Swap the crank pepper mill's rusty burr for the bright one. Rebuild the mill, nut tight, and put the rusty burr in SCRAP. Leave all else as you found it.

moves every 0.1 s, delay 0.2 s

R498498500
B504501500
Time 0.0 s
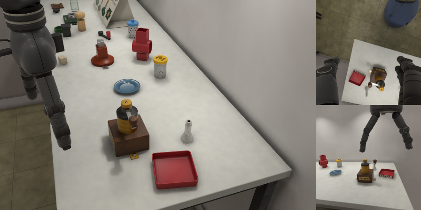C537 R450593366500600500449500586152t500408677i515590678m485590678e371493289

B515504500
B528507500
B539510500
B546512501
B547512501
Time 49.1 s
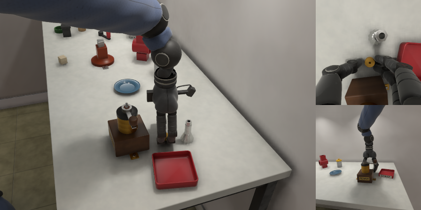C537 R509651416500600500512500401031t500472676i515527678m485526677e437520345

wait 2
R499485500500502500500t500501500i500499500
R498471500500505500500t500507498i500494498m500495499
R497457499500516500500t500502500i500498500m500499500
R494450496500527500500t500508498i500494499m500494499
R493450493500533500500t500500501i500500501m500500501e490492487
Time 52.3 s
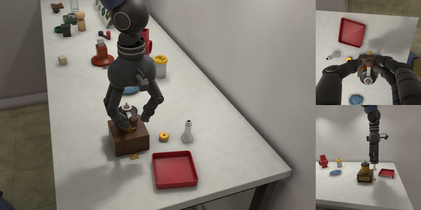C537 R489620395500600500405500468031t500472677i515526678m485526678e414507319

Rt500505500i500496500m500496500
Ri500495500m500495500
Rt500506500i500495500
Rt500505500i500495500m500495500
Rt500505500i500495500m500495500
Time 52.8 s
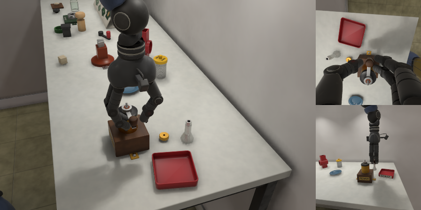C537 R489620395500600500405500468025t500476677i515524678m485523678e414507319

Rt500505500i500495500m500495500
Rt500505500i500495500m500495500
Rt500501500i500499500m500495500
Rt500502499i500498499m500499500
Rt500507497i500494498m500496498
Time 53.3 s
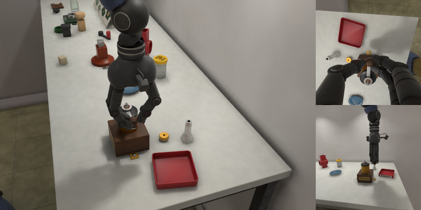C537 R489620395500600500405500468013t500482677i515518679m485517678e414507319

Rt500513494i500490496m500493496
Rt500516493i500488495m500489495
Rm500490496
hold
hold
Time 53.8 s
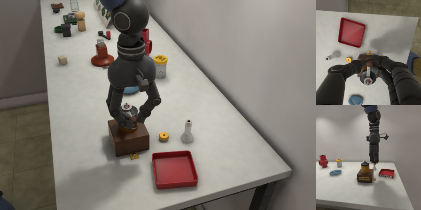C537 R489620395500600500405500468009t500484676i515517678m485515677e414507319

R499492500
R498485500
R496476499
R491473496
R479488486498500500500e482486492
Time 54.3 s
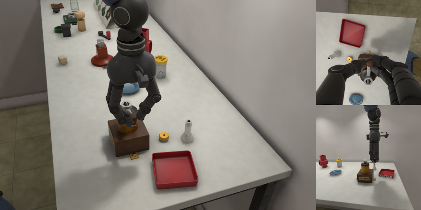C537 R489617395500600500405500469009t500484676i515517678m485515677e413505319

R467510477497500500500e481494482
R463525475497500500500
R467534477497500500500
R473541482496500500500
R478542487496500499500
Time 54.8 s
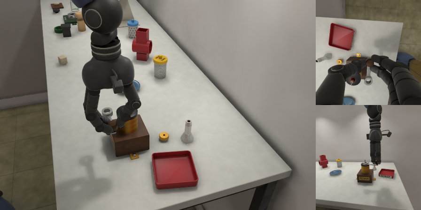C537 R476619386501600497405499468009t500484676i515517678m485515677e404502311

R484538491497500500500
R489533494498500500500
R494525497
R497518499499500500500
R498511500
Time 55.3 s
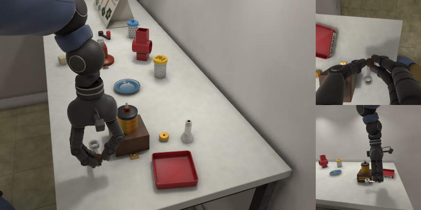C537 R467640380501600491405498469009t500484676i515517678m485515677e407511305

R498506501
R498502501
R499500500500500499500
hold
hold
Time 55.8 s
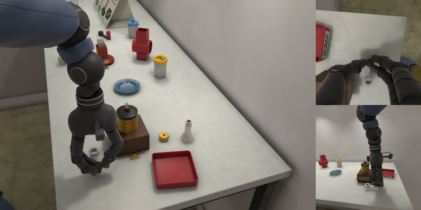C537 R467645380501600491405498469009t500484676i515517678m485515677e410513306

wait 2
R499502501
R499505501
R499507500499500500500
R499507500
R498504501
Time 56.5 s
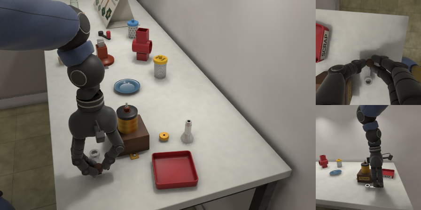C537 R467647380501600490405498469009t500484676i515517678m485515677e410514306

Rt500513495i500488496
hold
R499498500
Rt500510496i500491496m500493497
Rt500503499i500497499m500498499
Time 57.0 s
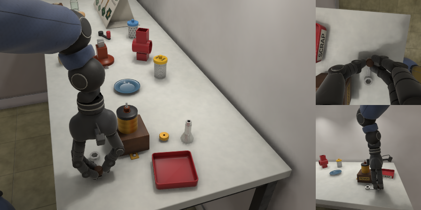C537 R467649380501599490405498469009t500484676i515517678m485515677e411515307

Rt500499500i500501500m500501500
Rt500498500i500502500m500502500
Rt500497500i500503500m500503500
Rt500496500i500504500m500504500
Rt500491500i500509500m500510500
Ri500506500m500508500
